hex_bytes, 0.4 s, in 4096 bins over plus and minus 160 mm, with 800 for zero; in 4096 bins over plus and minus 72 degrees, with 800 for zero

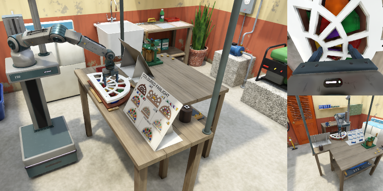R -228 792 1451, 1 100 1, 87 -1 50, 86. Base. Camera 870, 1 53 85, 100 -3 0

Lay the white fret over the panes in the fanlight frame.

7FE807876800800800583800800800
